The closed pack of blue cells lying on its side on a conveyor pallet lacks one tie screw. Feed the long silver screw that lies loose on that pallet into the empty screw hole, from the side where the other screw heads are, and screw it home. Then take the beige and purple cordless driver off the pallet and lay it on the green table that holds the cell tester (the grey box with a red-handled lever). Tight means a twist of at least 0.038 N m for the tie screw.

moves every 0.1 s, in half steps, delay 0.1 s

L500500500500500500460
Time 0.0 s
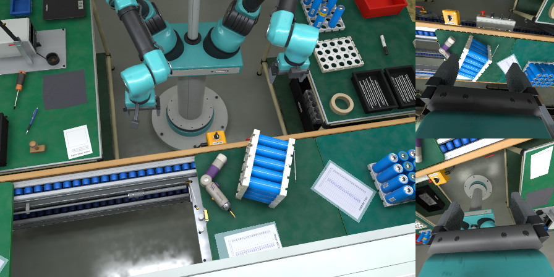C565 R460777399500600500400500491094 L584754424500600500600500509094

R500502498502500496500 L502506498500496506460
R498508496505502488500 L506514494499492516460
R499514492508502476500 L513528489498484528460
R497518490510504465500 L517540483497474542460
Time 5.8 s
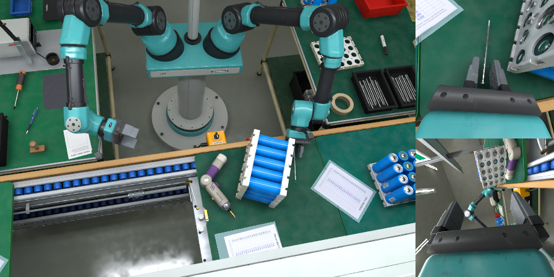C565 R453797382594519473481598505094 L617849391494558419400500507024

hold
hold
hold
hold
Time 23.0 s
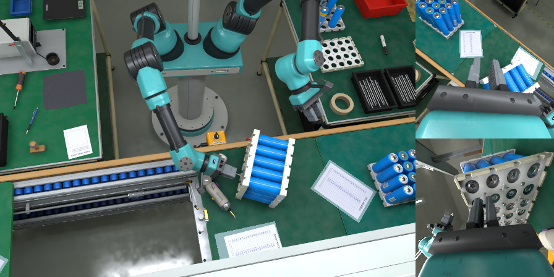C565 R545816357595519475481598505008 L611763391555556438425501434020

hold
R502502498499500492500
R504506498497500484500
R506508498495500480500
R506508498493500480500
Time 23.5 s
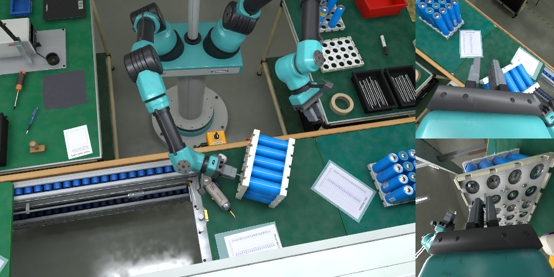C565 R546817357596512475489599503008 L611763391555556438425501434020

R504506498495500484500
R502504498497500488500
hold
hold
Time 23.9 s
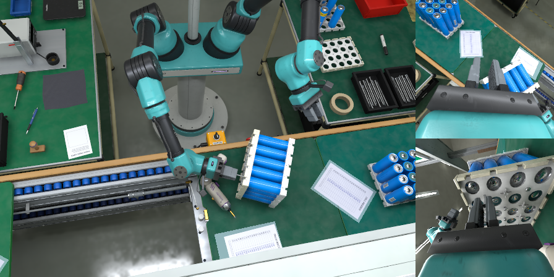C565 R547818356597500474500600500008 L611763391555556438425501434020

hold
hold
R504502500500500498500
R508502499500500496500
R510502497500500494500
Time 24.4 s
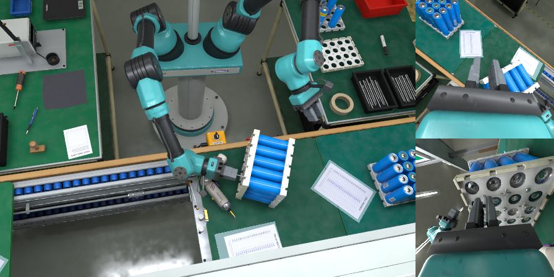C565 R547818356597499474501600500008 L611763391555556438425501434020

R510502497
R510500499
R510500499
R510500497
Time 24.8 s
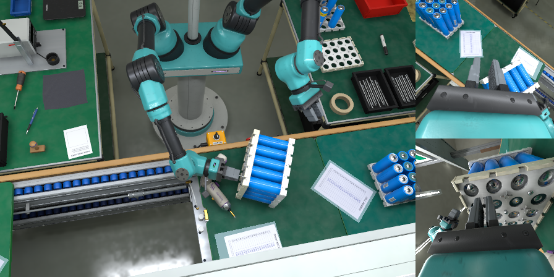C565 R549818356597497474503600500008 L611763391555556438425501434020

R510500497
R510500499
R510500499
R510500497
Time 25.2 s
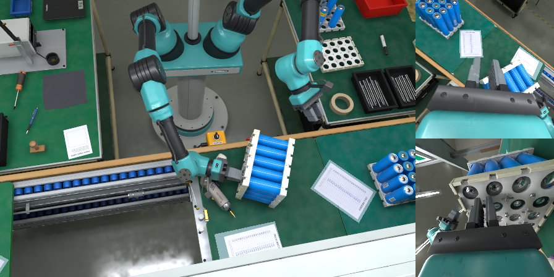C565 R551818355597497474503600500008 L611763391555556438425501434020

R510500497
R510500497
R508500499
R500502500
R498502500
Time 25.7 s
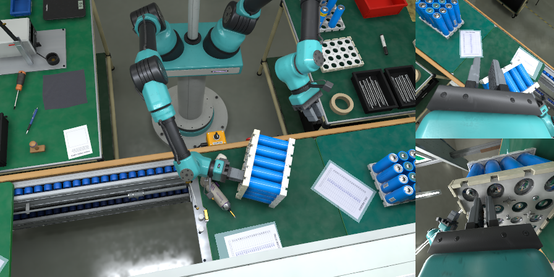C565 R553818355597497474503600500008 L611763391555556438425501434020

L500500500
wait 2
L500500500
R500502500520500497505
R500502502561500490500
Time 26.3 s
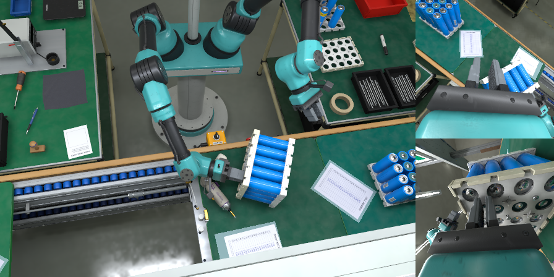C565 R553818355597497474503600500008 L611763391555556438425501434020

R500502502589498482500
R500500502600498476500
R500500502602500474500
R500500500602500474500
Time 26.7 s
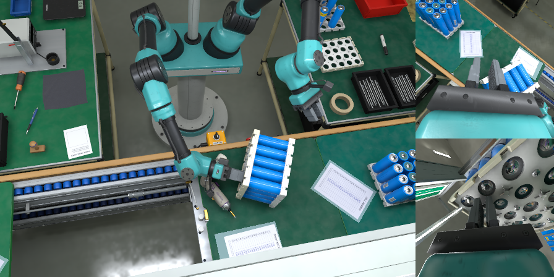C565 R553818355597500474515582555009 L611763391555556438425501434020

R500500500602498472500
R500500500604500473500
R500500500602500474500
R500500500602500474500
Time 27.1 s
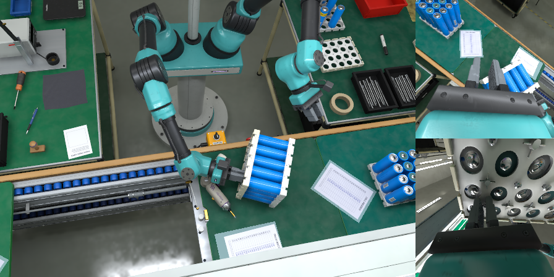C565 R553818355597500474525516595008 L611763391555556438425501434020

R500498498602500474500
R500500498604500473500
R498500498602500472500
R498500498602500474500
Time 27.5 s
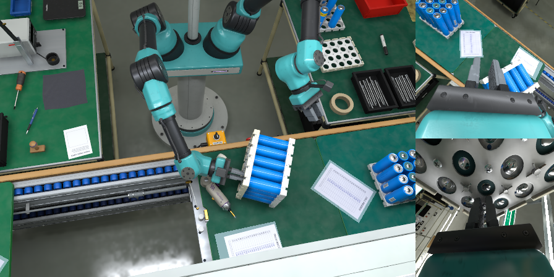C565 R553818355597500475520440578008 L611763391555556438425501434020

R498500496602500474500
R500500496604502475500
R500500496604502475500
R498502496602500474500
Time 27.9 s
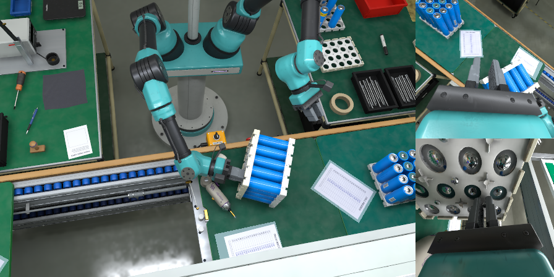C565 R553818355597500475503401513008 L611763391555556438425501434020

R498502496565500484510
R498502496484502505505
R500502498423502519500
R502500500402502524500
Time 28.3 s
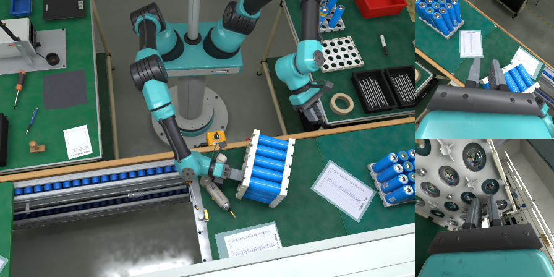C565 R553818355597500474496401484013 L611763391555556438425501434020

R500500500400500526500
R500500500400500526500
R500500500400502526500
R500500500400502526500
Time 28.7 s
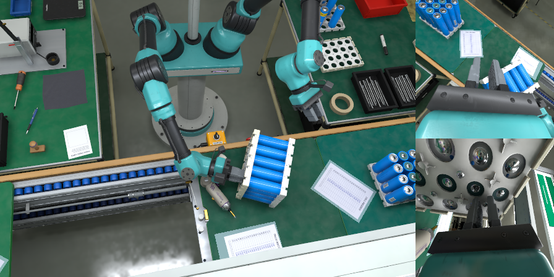C565 R553818355597500475512413548013 L611763391555556438425501434020

R500500500400500528500
R500500500400500526500
R500498500398500526500
R500500500400500526500
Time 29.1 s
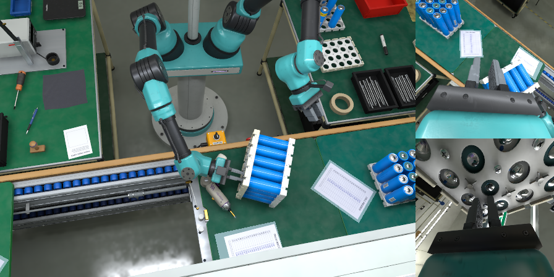C565 R553818355597500474525482595013 L611763391555556438425501434020

R500500500400500526500
R500500500400500526500
R500500500400500526500
R500500500400500526500
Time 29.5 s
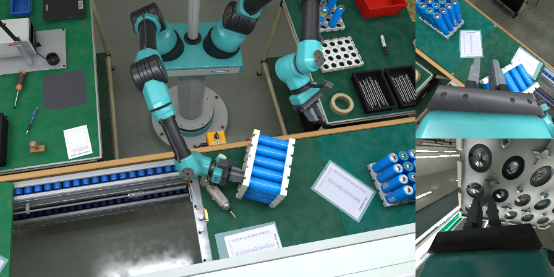C565 R553818355597500474522549584013 L611763391555556438425501434020

R500500500400502526500
R500500500400502526500
R500500500400500526500
R500500500400500526500
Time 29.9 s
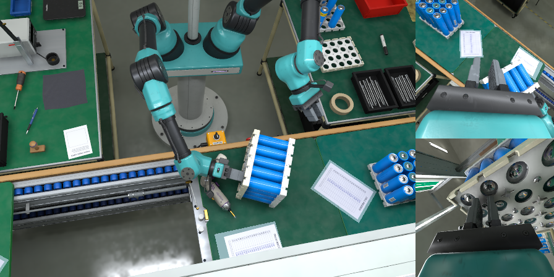C565 R553818355597500474505598518013 L611763391555556438425501434020

R500500500400500526500
R500500500402500526500
R500500500400500526500
R500500500419502521500
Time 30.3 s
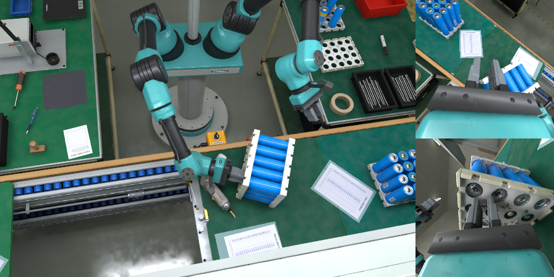C565 R553818355597500474488588454013 L611763391555556438425501434020

R500502500459502511500
R500500500490500503500
hold
hold
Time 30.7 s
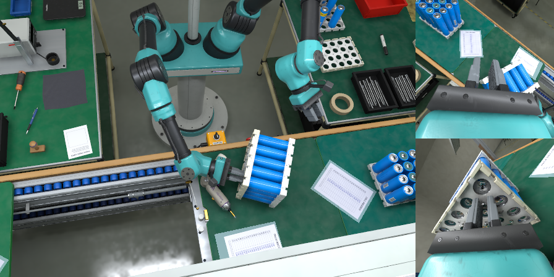C565 R553818355597500474480563425013 L611763391555556438425501434020

R500500502543500489493
R500500500586500477500
R500500500598500474500
R500502498600500474500
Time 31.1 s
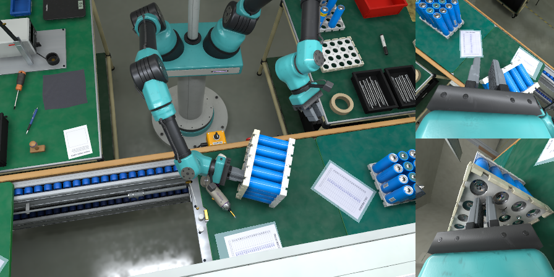C565 R553818355597500474489589457009 L611763391555556438425501434020

R500502498600498474500
R500502498600498474500
R500502498600500474500
R500502498600500474500
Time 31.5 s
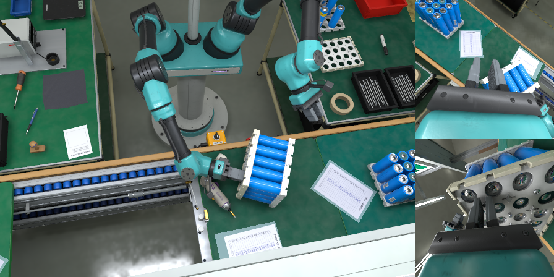C565 R553818355597500475506598521009 L611763391555556438425501434020

R500502498600500474500
R500502498600500476500
R500502498600500476500
R500502498600500474500
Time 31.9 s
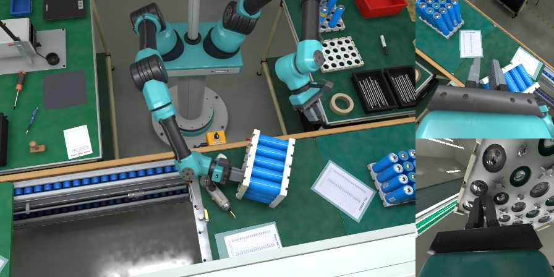C565 R553818355597500475521554581008 L611763391555556438425501434020

R500502498602502474500
R500502498600502474500
R500500498600500474500
R500500498600500474500
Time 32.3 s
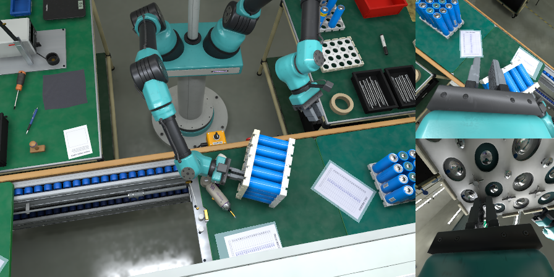C565 R553818355597500474524470592008 L611763391555556438425501434020

R500502498600500474500
R500502498600500474500
R500502498598500476500
R500502498600500476500
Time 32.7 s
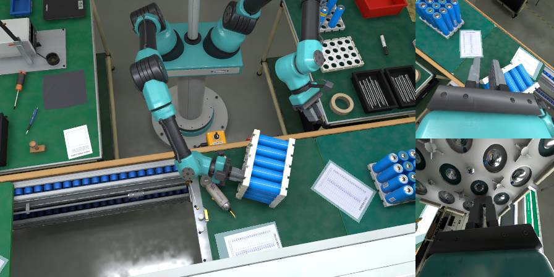C565 R554818355597500475512412545008 L611763391555556438425501434020

R500502498602500474500
R500502498600500474500
R500502498586500477505
R500502498518502497500
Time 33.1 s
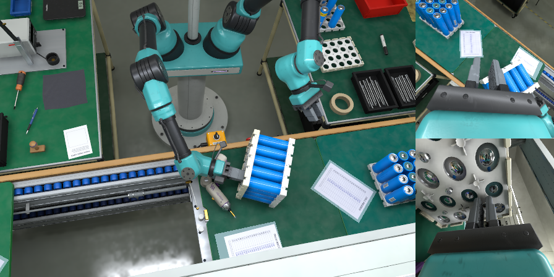C565 R554818355597500475495402481008 L611763391555556438425501434020

R500500498441502516500
R500498500406500524500
R500500500402500526500
R500500500400500526500
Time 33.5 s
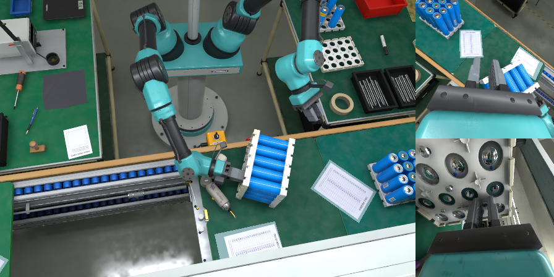C565 R553818355597500474504401514013 L611763391555556438425501434020

R500500500400500526500
R500500500400500526500
R500500500402500526500
R500500500402500526500
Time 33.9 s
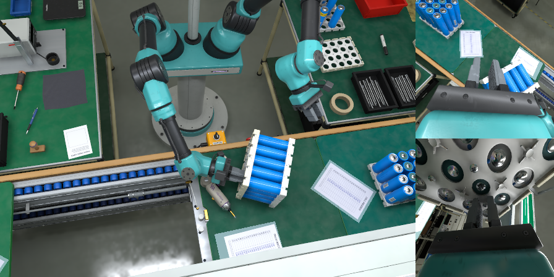C565 R553818355597500474519433572013 L611763391555556438425501434020

R500500500400500526500
R500500500400500524500
R500500500402500524500
R500500500400502526500
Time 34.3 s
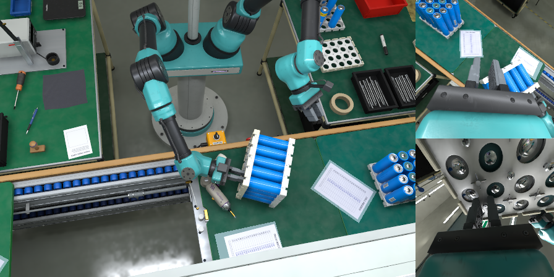C565 R554818355597500475525513596013 L611763391555556438425501434020

R500500502398502526500
R500500500400500526500
R500500500402500526500
R500500500400500526500
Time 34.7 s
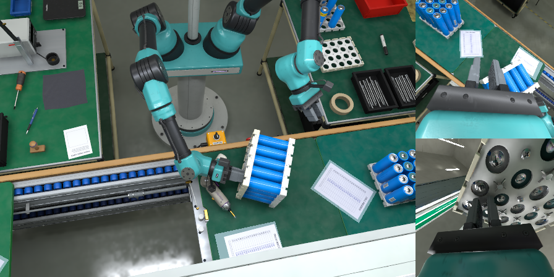C565 R553818355597500474516579559013 L611763391555556438425501434020

R500500500400500528500
R500502500400500526500
R500500500402500526500
R500500500400502526500
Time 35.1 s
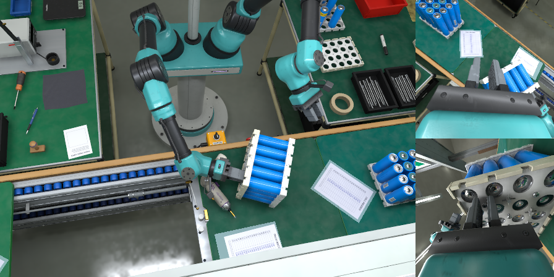C565 R554818355597500475499600497013 L611763391555556438425501434020

R500498500400500526500
R500502500406500524500
R500500500441500514500
R500500500480500505500
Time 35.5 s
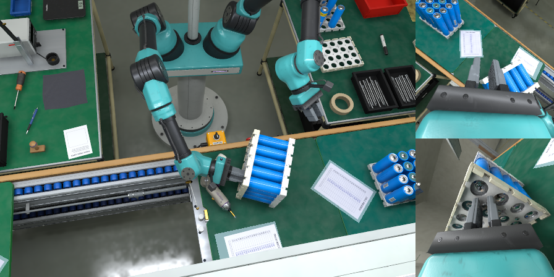C565 R554818355597500474482570431013 L611763391555556438425501434020

R500500500
hold
R500500500508500499493
R500500500543500491500
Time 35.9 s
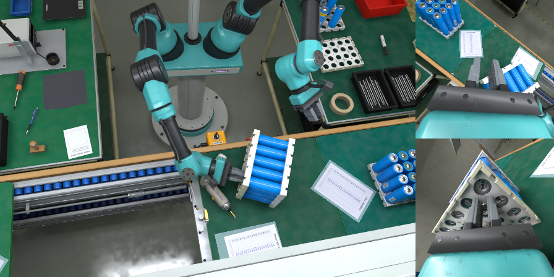C565 R554818355597500474480563425013 L611763391555556438425501434020

R500500500579500479500
R500502498598500474500
R500502498600500474500
R500502498602500474500
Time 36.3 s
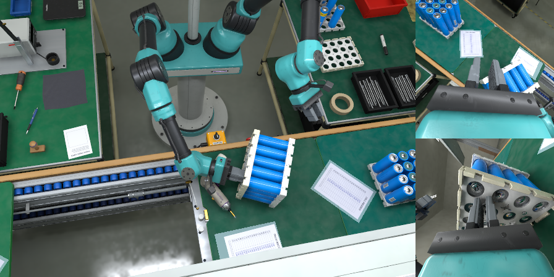C565 R554818355597500474491593465009 L611763391555556438425501434020

R500502500602500474500
R500502500600500474500
R500502500602500474500
R500502500600500474500
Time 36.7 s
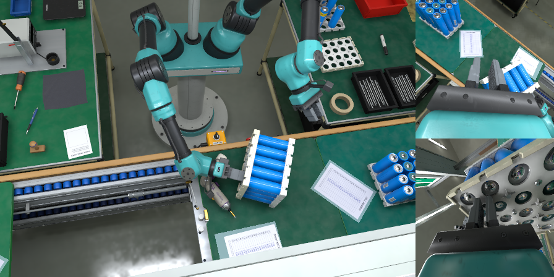C565 R554818355597500474511591539009 L611763391555556438425501434020

R500500500598500474500
R500500500600500474500
R500500498600498474500
R500500498600500474500
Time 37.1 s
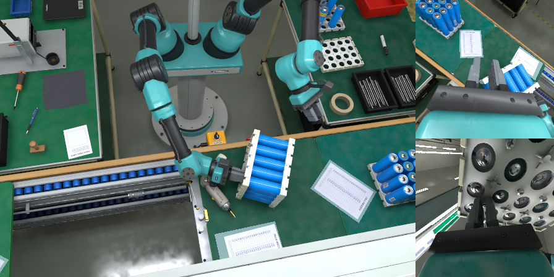C565 R554818355597500474525528593008 L611763391555556438425501434020

R500500498600500474500
R500500498598500474500
R500500498602500474500
R500500498600500474500
